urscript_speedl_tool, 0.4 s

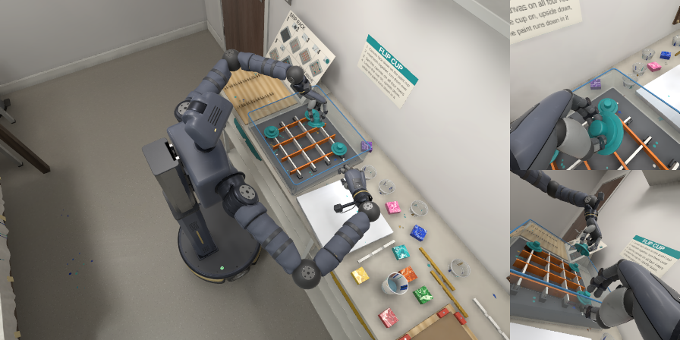R 356 1101 601, -7 82 57, -11 -58 81, 18, tips 15 30 125, 24 63 125, 7 63 126, -10 40 66, -21 39 59. L 272 1073 880, 1 87 -49, -98 -8 -17, 20, tips 15 -29 124, 23 -65 125, 6 -64 125, -10 -43 56, -22 -42 51. Base. Camera 1274, 0 87 50, 100 0 0

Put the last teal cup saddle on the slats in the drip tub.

speedl(in_tool([0.000, 0.000, 0.000, 0.00, 0.00, 0.00]), a=5) # right
rq_move(206) # right
set_thumb([0.000, 0.000, 0.000]) # right
set_index([0.000, 0.000, 0.000]) # right
set_middle([0.000, 0.000, 0.000]) # right
set_ring([0.000, 0.000, 0.000]) # right
set_little([0.000, 0.000, 0.000]) # right
speedl(in_tool([0.109, -0.030, 0.052, -0.04, 0.10, 0.11]), a=5) # left
rq_move(240) # left
set_thumb([0.000, 0.000, 0.000]) # left
set_index([0.000, 0.000, 0.000]) # left
set_middle([0.000, 0.000, 0.000]) # left
set_ring([0.000, 0.000, 0.000]) # left
set_little([0.000, 0.000, 0.000]) # left
set_base([0.000, 0.000, 0.000])
